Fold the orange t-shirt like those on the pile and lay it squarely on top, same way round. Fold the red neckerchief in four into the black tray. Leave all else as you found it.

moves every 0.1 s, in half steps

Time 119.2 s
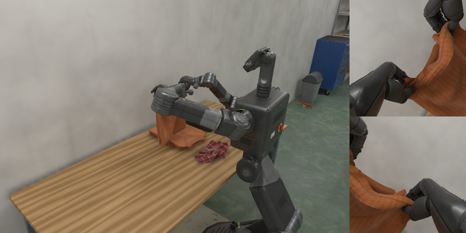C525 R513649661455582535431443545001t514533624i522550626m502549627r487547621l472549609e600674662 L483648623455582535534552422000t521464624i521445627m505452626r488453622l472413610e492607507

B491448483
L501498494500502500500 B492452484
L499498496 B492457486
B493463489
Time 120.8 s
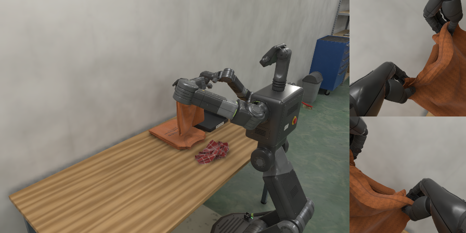C525 R543649687458582538434443550001t514533624i522550626m502549627r487547621l472549609e633674684 L511648651458582538528552419000t522464624i521445627m505452626r488453622l472413610e515607538

hold
hold
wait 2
R501498501 L501498501
R494500505 L493500507
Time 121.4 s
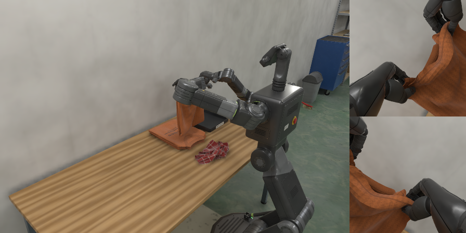C525 R543649687458582538434443550001t514533624i522550626m502549627r487547621l472549609e633674684 L510649651458582538528552419000t522463624i521445627m505452626r488453622l472413610e515607538

R485502514501500501500 L484500515501500501500
R473504524503502503500 L472502526503502503500
R465508532504502504500 L463504534504502504500
R459508538505502506500 L454506539505502506500
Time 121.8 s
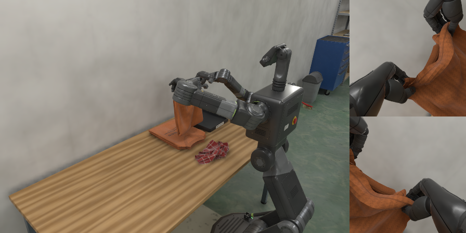C525 R537650693457581540436441549001t514533624i522550626m502549627r487547621l472549609e632674684 L504650657456581540527554420000t522463624i521445627m505452626r488453622l472413610e514609541

R457510539 L453506540e497514530
R457510539505502506500 L454506539504502504500e499514531
R459510541505502506500 L454506539505502506500e499516531
R457510539505502506500 L454508539505502506500e499522534
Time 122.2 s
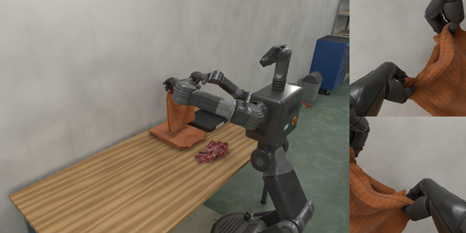C525 R528653701455578543438438548001t514533624i522550626m502549627r487547621l472549609e630674683 L494651665454578543524557421000t522463624i521445627m505452626r488453622l472413610e513612547

R456508541504502507500 L453508540505500506500e499526534
R456510541504502507500 L453508540505500506500e500526538
R456510541505502506500 L453508540507502505500e501526540
R456510541 L454508542507502505500
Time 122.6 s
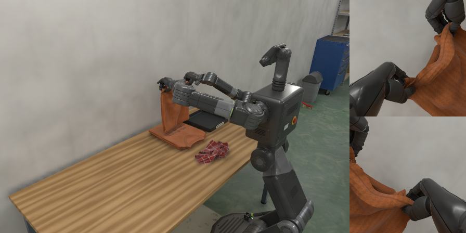C525 R518656710453575546441434547001t514533624i522550626m502549627r487547621l472549609e626672681 L483654674453575546521560423000t522463624i521445627m505452626r488453622l472413610e513616554

R456512541504500504500m503487492 L456508541504500504500
R456510541505500506500 L456508541504500504500
R456512541505500506500 L454508539504500504500
R456512541504500504500 L454512539504500504500
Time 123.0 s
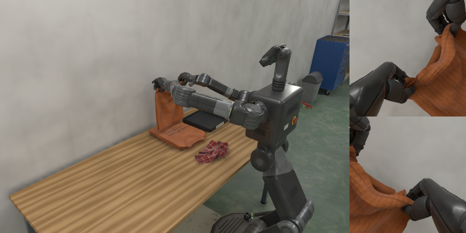C525 R508659718451573548443432545001t514534624i522550626m503549627r487548622l472549609e620670679 L474656683451573547520562424000t522463624i521445627m505452626r488453622l472413610e515622563

R456512541504500504500 L454510542505500506500
R456512541504500504500 L456512541
R454510542504500507500 L454512539504500504500
R456510541504500507500 L457510539504500504500
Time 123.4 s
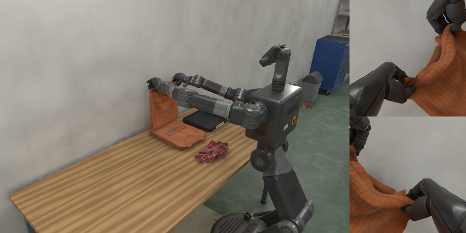C525 R498662727448570549445429543001t514534624i522550626m503549627r487548622l472549609e613664675 L464659691449571549518565426000t522463623i521445627m505452626r488453622l472413610e519628575

R460510536 L459514535504498504500
R469508528503502503500e456446475 L466514528
R479504519503502503500 L478506520503500503500
R493500510 L493492510
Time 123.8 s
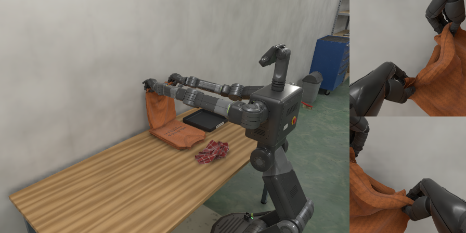C525 R491664733448569551446427543001t514534624i522550626m503549627r487548622l472549609e605655671 L457662697448569550517566427000t522463623i521445627m505452626r488453622l472413610e528634590

L503488500503500503500
L505494493
hold
hold
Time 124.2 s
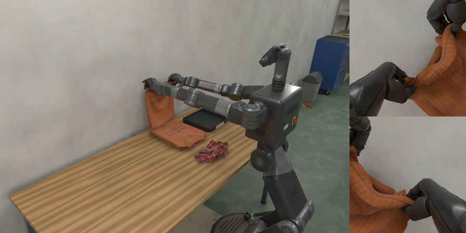C525 R491664733447568551446427543001t514534624i522550626m503549627r487548622l472549609e604654670 L457661697447568551516567427000t522463623i521445627m505452626r488453622l472413610e530635591

hold
R504496499
R506494497
hold
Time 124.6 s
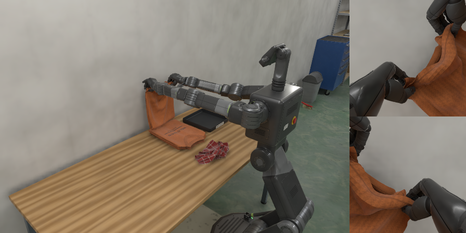C525 R491664733447568551446427543001t514534624i522550626m503549627r487548622l472549609e604654670 L457661697447568551516567427000t522463623i521445627m505452626r488453622l472413610e530635591

hold
hold
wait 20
R504506496 L505508493
R503516494 L503518489
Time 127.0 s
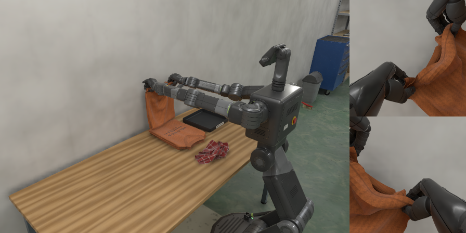C525 R491665732447568551446427543001t514534624i522550626m503549627r487548622l472549609e604655670 L457663697447568551516567427000t522463623i521445627m505452626r488453622l472413610e530636591

R503524492500498500500 L505528485501498499500
R506522489 L509524481
R521516478 L522520474499500499500
R535508468500500500500 L534508466
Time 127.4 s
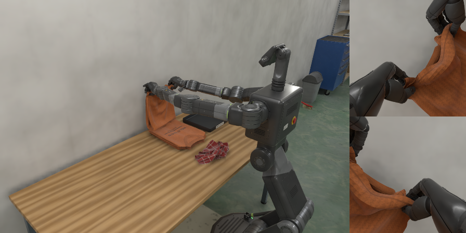C525 R493670730447568550446427542001t514534624i522550626m503549627r487548622l472549609e606660670 L459668694448569550517566427000t522463623i521445627m505452626r488453622l472413610e524640584

R546508461499500499500 L543506461499500499500e459510429
R546508461 L544508459
R543512464497500497500 L541512462499500499500
R538516468497500497500e535532511 L538516465497500497500
